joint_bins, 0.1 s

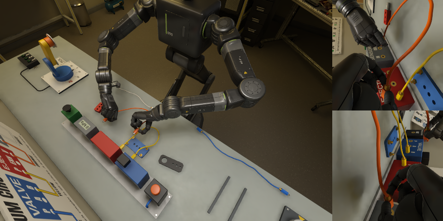R joints 58 28 -69 84 58 -34 -56, 607 -34 51, 73 2 -69, -3 100 0, 2, tips 18 35 106, 19 60 108, 6 45 63, -11 43 56, -22 42 50. L joints 72 53 -84 99 77 -28 -58, 569 164 104, 71 0 -71, -1 100 0, 2, tips 18 -35 106, 18 -60 108, 7 -45 63, -11 -43 56, -22 -42 50. Torso joints 329. Base. Camera 753 505 796, -43 -37 -82, -64 77 -1

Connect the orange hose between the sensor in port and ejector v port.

130 125 127 121 134 130 122 0 128 130 126 128 126 126 128 128 128 128 128 128 128 128 128 128 128 128 128 128 128 128 0 128 128 128 128 128 128 128 128 128 128 128 128 128 128 128 128 128 128 128
